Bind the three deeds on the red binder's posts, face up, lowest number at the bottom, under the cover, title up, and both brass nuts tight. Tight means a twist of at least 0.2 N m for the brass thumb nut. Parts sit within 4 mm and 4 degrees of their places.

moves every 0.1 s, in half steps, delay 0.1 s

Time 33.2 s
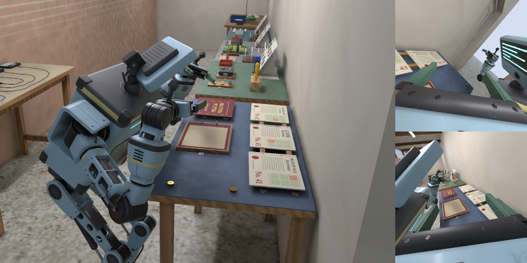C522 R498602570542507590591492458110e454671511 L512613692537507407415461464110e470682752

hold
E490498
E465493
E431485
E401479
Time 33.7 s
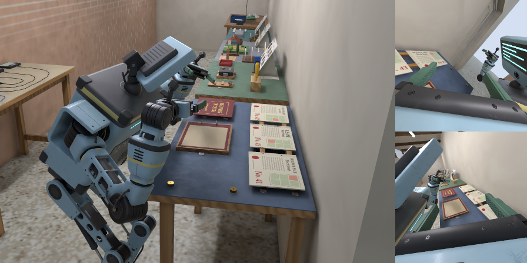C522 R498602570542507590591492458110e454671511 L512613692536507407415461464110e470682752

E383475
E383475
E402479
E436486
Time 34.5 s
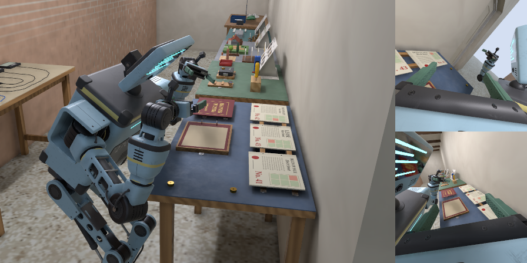C522 R498602570542507590591492458110e454671511 L512613692536507407415461464110e470682752

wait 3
B499502501
B497505503
B493509505
B490514507
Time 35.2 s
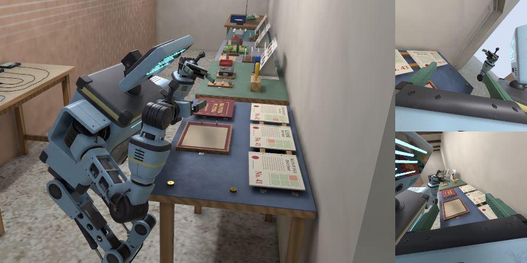C522 R498602572542507591591492459110e454671512 L512613694537507407416461463110e469682754

B488519509
B485522511
B483525512
B481528514
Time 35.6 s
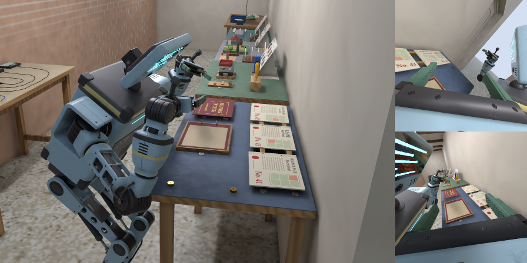C522 R498602585539507592592492462110e455671523 L508613707540507408417461461110e464682764

B479531515
B477533517
B476535518
B475536518
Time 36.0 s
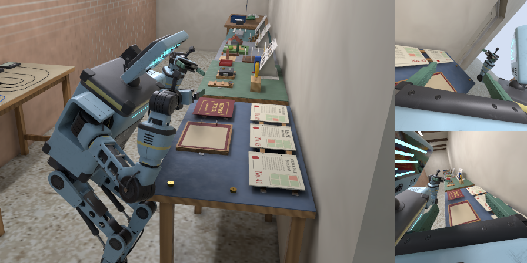C522 R496602605534507594594492466110e457671540 L500613728544507411419461457110e454682782

B474537518
B474538519
B474537519
B475536519
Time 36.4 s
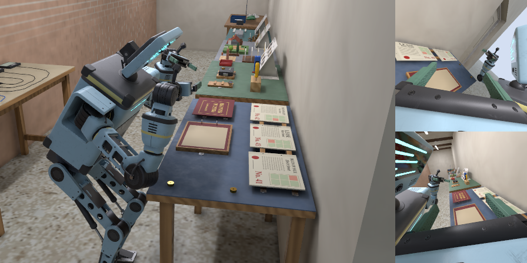C522 R493602630529507595596492471110e457671562 L490613752549507413421461452110e441682803

B476535518
B477534517
B478532515
B480529514
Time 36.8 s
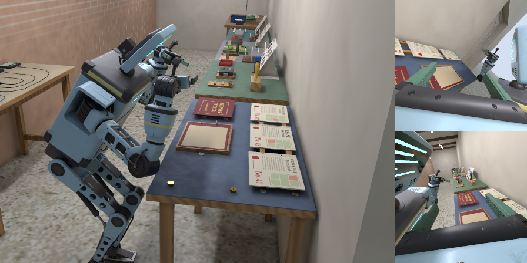C522 R489602652524507597597492477110e457671583 L479613774554507416424461448110e428682823

B482526513
B485523512
B487519510
B490515508
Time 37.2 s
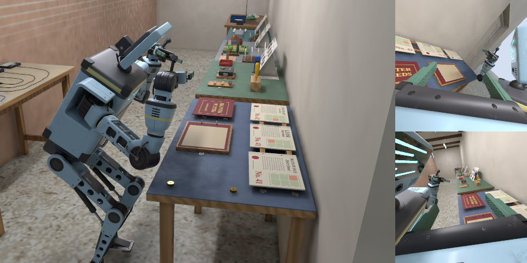C522 R485602668520507598598492480110e455671599 L471613790557507418426461445110e417682838

B493511505
B496507503
hold
hold
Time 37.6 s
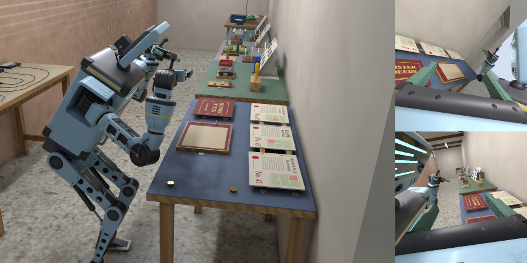C522 R483602674519507598598492482110e455671606 L468613795558507419427461444110e412682844

hold
hold
hold
R500498500 L500498500
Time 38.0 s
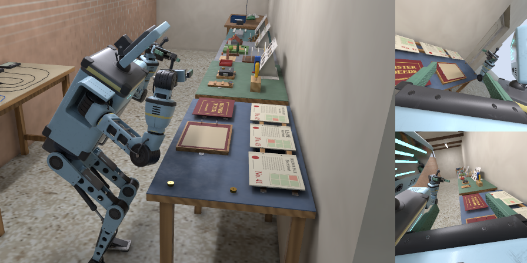C522 R483602674519507598598492482110e455671606 L468613795558507419427461444110e412682844

R498488500e491482481 L498488500e504492500
R498472500e480458465 L498472500e506478498
R498456500500500498500e476442464 L498458500500500498500e508462499
R498448500e480434469 L498448500e508452503
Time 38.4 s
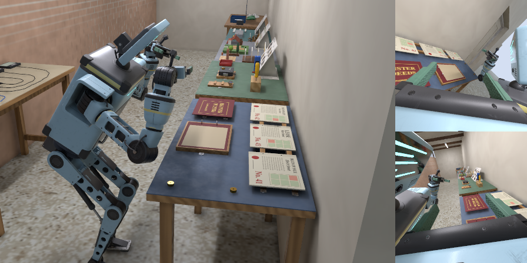C522 R483597674519507598598492482110e453667602 L467609795558507419426461444110e413679844

R500446500e484434475 L500446500e508448505
R500450498e485440481 L500450500e506452504
R500458498e483448485 L500458500e504460500
R502466500e481452485 L500464500e502464496
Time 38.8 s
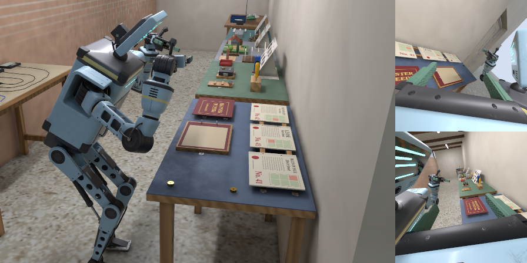C522 R483586674519507598598491482110e449652597 L467598795558506419426462445110e415669845

R504478500e475462486 L502474500e499474490
R504492500500500502500e479478487 L504492500500500502500e499488492
R504502500
R502502500
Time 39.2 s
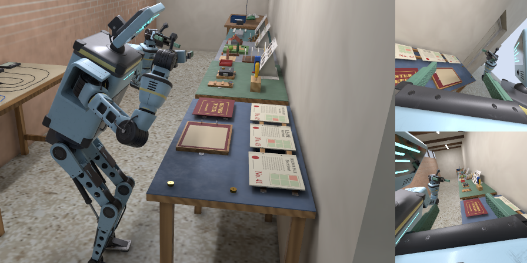C522 R483582674519508598598492482110e445644594 L468594795558507419427461445110e415663843

hold
hold
L500498500
R500498502
R500498506502498502500
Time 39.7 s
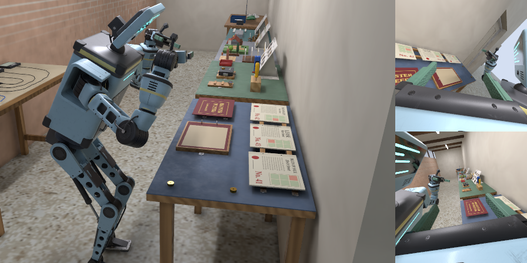C522 R483582674519508598598492482110e445644594 L468594795558507419427461445110e415663843

R499498510504496506500e500496498
R501496516507494510500e498490494
R501494520509492513500e502488496
R504494526509490517500e504488498
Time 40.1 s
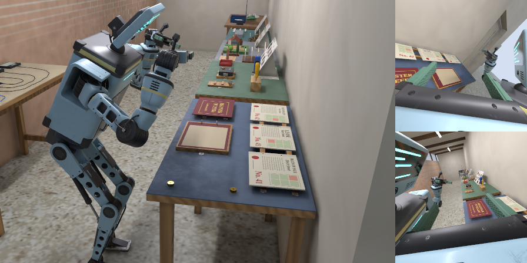C522 R484581677515505599599498485110e445643593 L468593795558507419427461445110e415663843

R508494528511490521500e504486498
R512492529514490525500e504482498
R518496531516490529500e504482496
R528498530516492533500e504480496
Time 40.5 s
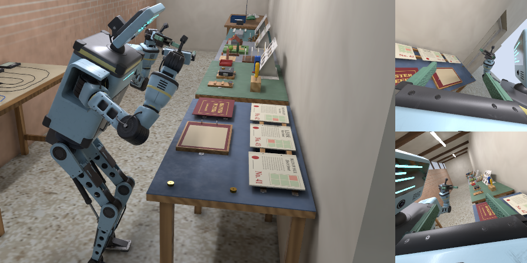C522 R486580683507497600598516494110e446640593 L468594795558507419427461445110e415663843

R536500530517496539500e504480496
R548504527519500543500e502478494
R560514522519504545500e502478494
R571520515517508549500e502478494
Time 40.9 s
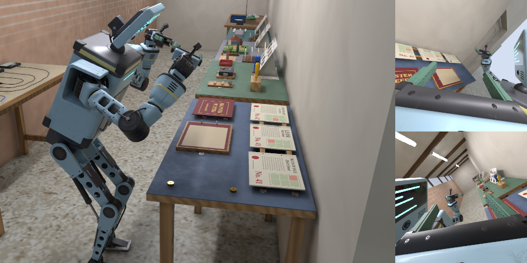C522 R495581689507485599589545501110e447636592 L468594795558507419427461445110e415663843

R583532509517514551500e499474492
R594544500516520553500e497474492
R604558489514526555500e497476492
R609572477514530555500e497476492
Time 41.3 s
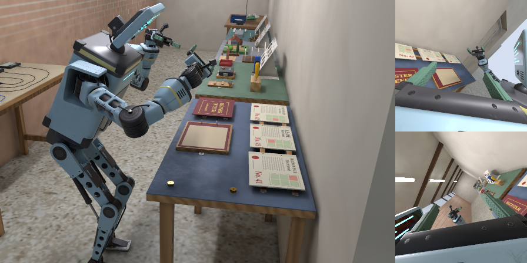C522 R514588690525478594565576500110e447630591 L468593795558507419427461445110e415663843

R614586462512536553500e495476490
R613596444507542552500e495474490
R606606429505544552500e493476490
R597612415503546550500e493476490
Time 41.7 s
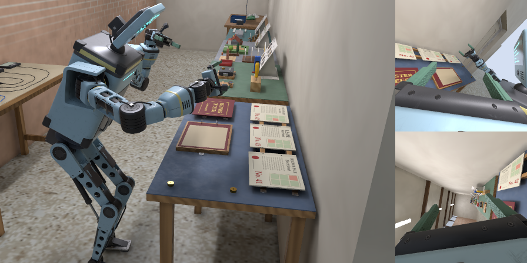C522 R538608680557487581529595495110e446626589 L468594795558507419427461445110e415663843

R586616402501548546500
R571620389501550544500
R556612380499550540500e491478491
R542608377496548536500e489484491
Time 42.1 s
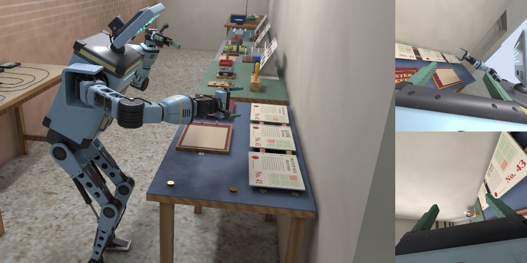C522 R555633658583509556493600494110e445621587 L468594795558507419427461445110e415663843

R530608374494546534500
R518594377496544530500
R507578389496540526500
R499566398495536522500
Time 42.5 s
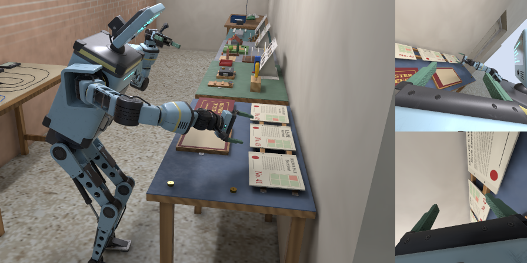C522 R560654632591531526468595498110e443618586 L468594795558507419427461445110e415663843

R492554412495530518500
R491544424495524516500e496486496
R492532442497518512500e500484500
R493522460499514508500
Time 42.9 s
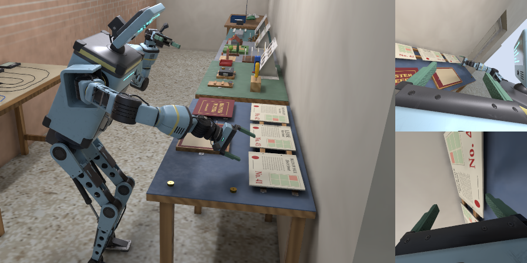C522 R558666613589544506456589503110e441616584 L468594795558507419427461445110e415663843

R495512478498508504500
R497506492
hold
hold
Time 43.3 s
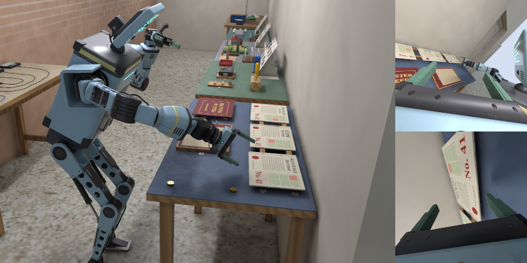C522 R557668609588547501453588505110e441615584 L468594795558507419427461445110e415663843

hold
R502504502500500500460
R504510502500502498500
R508518501500502496500
R510524501500500494500
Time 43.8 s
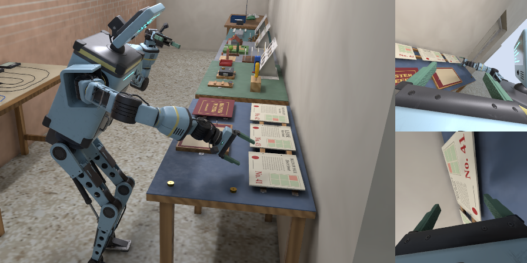C522 R558669610589546501454589505095e442616585 L468594795558507419427461445110e415663843

R512526501502500494500
R512528501502500494500
R514526501499500492500
R516526503499500492500
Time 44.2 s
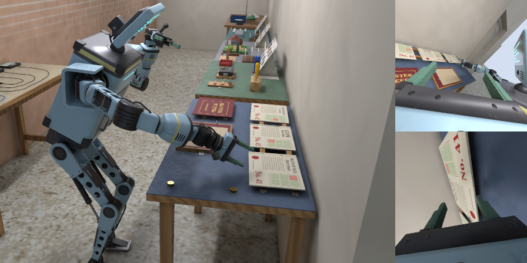C522 R560674610591542501458590506070e443623586 L468594795558507419427461445110e415663843

R524518502499500490500
R532512502499500486500
R536506504499500484500
R536504502499500484500
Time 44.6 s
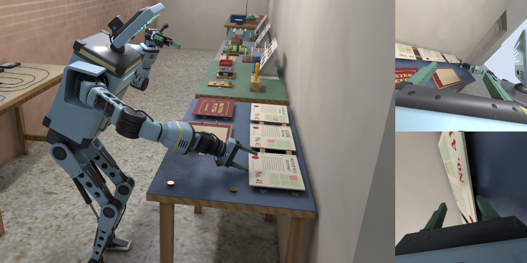C522 R566678610594535501465593505070e445633590 L468594795558507419427461445110e415663843

R530500502499500488500
R518502501499500492500
R508498499
R502500498
